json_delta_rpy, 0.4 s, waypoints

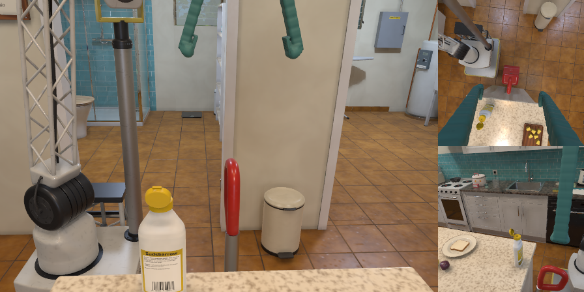R 297 509 1332, 0 0 -100, 0 100 0, 190. Camera 1019 418 1401, -93 7 -36, 6 100 2

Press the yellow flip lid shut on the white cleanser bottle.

{"arm": {"position": {"x": 11.6, "y": -5.5, "z": -3.3}, "grip": 0.79}}
